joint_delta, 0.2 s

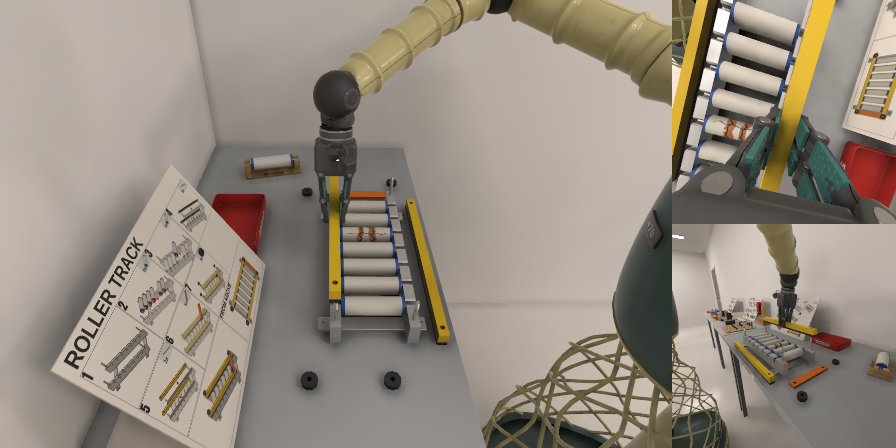R joints 104 37 66 106 -73 -64 -49, 704 -61 146, -7 20 -98, 93 36 1, 20. Torso joints 688. Base. Camera 466 578 665, 26 -73 -63, -93 -36 2

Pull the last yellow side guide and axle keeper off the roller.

R495481501465511498482480 B500500500
